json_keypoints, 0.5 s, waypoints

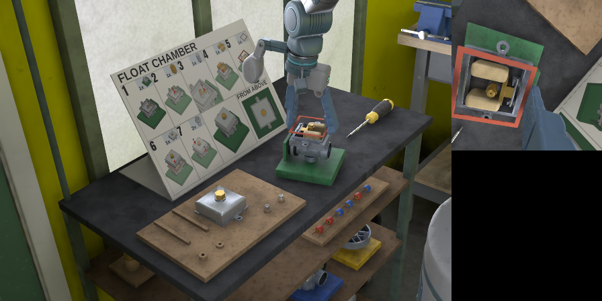R 547 -252 114, 12 1 -99, 98 17 12, 79. Base. Camera 19 759 745, 50 -69 -52, -83 -55 -7
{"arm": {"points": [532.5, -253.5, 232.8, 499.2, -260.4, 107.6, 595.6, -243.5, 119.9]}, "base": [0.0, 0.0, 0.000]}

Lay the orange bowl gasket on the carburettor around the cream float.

{"arm": {"points": [532.6, -253.4, 218.2, 499.5, -260.9, 93.3, 594.3, -244.0, 104.8]}}
